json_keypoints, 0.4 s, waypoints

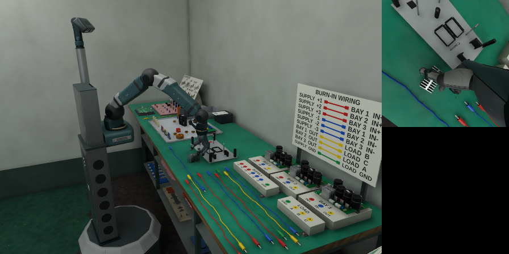R 381 -420 848, -60 5 -80, 80 -8 -60, 0, tips 81 39 106, 20 41 116, 6 35 74. Base. Camera -324 -1685 1527, 45 83 -33, 88 -48 -3
{"arm": {"points": [453.0, -426.2, 943.6, 373.3, -419.0, 853.6, 389.3, -420.5, 841.6], "thumb": [81.5, 38.8, 105.6], "index": [20.4, 41.2, 116.2], "middle": [6.0, 34.6, 74.0]}, "base": [0.0, 0.0, 0.000]}

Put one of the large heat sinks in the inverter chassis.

{"arm": {"points": [451.6, -423.9, 920.2, 372.0, -416.5, 830.1, 388.0, -418.0, 818.1], "thumb": [82.9, 36.3, 105.6], "index": [20.5, 42.0, 116.6], "middle": [6.0, 34.5, 74.0]}}
